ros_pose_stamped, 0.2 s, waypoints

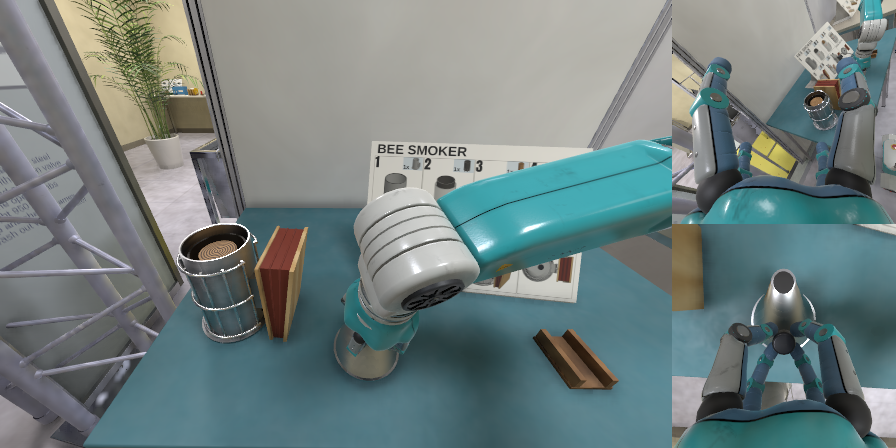R 372 -81 79, 35 -2 -94, -69 -68 -24, 21, tips 0 -18 124, 18 0 124, 0 16 124, -16 0 124. L 339 427 422, 56 -82 -14, -78 -57 26, 126, tips 0 73 123, 73 0 123, 0 -73 123, -73 0 123. Base. Head -6 32. Camera 165 -9 389, 84 -9 -53, -11 -99 0
right_pose: {position: {x: 0.3721, y: -0.0814, z: 0.0795}, orientation: {x: -0.900, y: 0.397, z: -0.167, w: 0.063}}
right_gripper: {position: 0.0212}
right_thumb: {thumb_x: 0.0000, thumb_y: -0.0184, thumb_z: 0.1236}
right_index: {index_x: 0.0181, index_y: 0.0000, index_z: 0.1235}
right_middle: {middle_x: 0.0000, middle_y: 0.0162, middle_z: 0.1238}
right_ring: {ring_x: -0.0162, ring_y: 0.0000, ring_z: 0.1242}
left_pose: {position: {x: 0.3387, y: 0.4266, z: 0.4217}, orientation: {x: 0.706, y: -0.262, z: 0.536, w: 0.381}}
left_gripper: {position: 0.1261}
left_thumb: {thumb_x: 0.0000, thumb_y: 0.0727, thumb_z: 0.1231}
left_index: {index_x: 0.0728, index_y: 0.0000, index_z: 0.1231}
left_middle: {middle_x: 0.0000, middle_y: -0.0728, middle_z: 0.1231}
left_ring: {ring_x: -0.0728, ring_y: 0.0000, ring_z: 0.1231}
base: {forward: 0.0000, left: 0.0000, turn_left: 0.000}
head: {pan: -0.107, tilt: 0.558}

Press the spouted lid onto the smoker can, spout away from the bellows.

right_pose: {position: {x: 0.3724, y: -0.0815, z: 0.0797}, orientation: {x: -0.900, y: 0.397, z: -0.167, w: 0.062}}
right_gripper: {position: 0.0017}
right_thumb: {thumb_x: 0.0000, thumb_y: 0.0024, thumb_z: 0.1115}
right_index: {index_x: -0.0116, index_y: 0.0000, index_z: 0.1045}
right_middle: {middle_x: 0.0000, middle_y: -0.0109, middle_z: 0.1052}
right_ring: {ring_x: 0.0114, ring_y: 0.0000, ring_z: 0.1045}
left_pose: {position: {x: 0.3389, y: 0.4266, z: 0.4217}, orientation: {x: 0.706, y: -0.263, z: 0.536, w: 0.381}}
base: {forward: 0.0001, left: 0.0000, turn_left: 0.000}
